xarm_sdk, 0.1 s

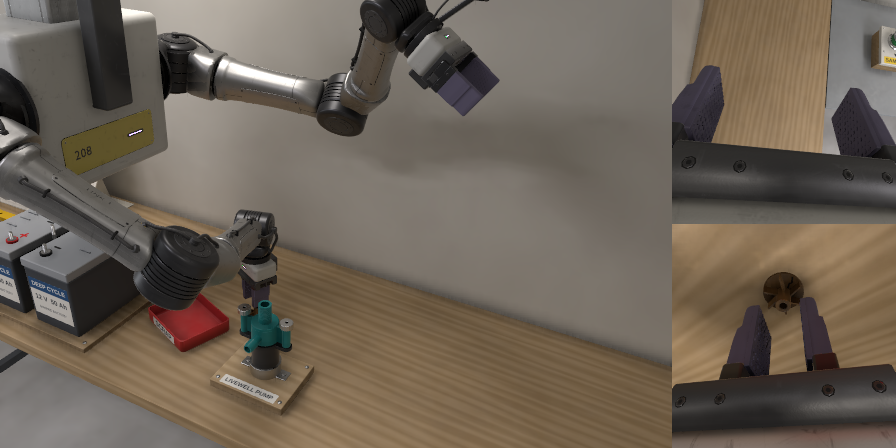R 283 161 56, 0 0 -100, -90 44 0, 28. L 699 129 593, 82 0 -57, 0 -100 0, 94. Base. Camera 865 -692 808, -37 80 -48, 89 44 5
right.set_servo_cartesian([283.4, 161.2, 56.3, -179.8, 0.0, -116.4])
right.set_gripper_position(254)
left.set_servo_cartesian([698.9, 129.3, 593.3, 179.8, -55.1, 0.1])
left.set_gripper_position(850)
base.move(0.0, 0.0, 0.0)

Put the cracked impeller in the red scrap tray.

right.set_servo_cartesian([284.1, 161.4, 51.9, -179.9, 0.0, -116.4])
left.set_servo_cartesian([699.0, 129.4, 593.1, 179.9, -55.1, 0.1])
base.move(-0.1, 0.0, 0.0)
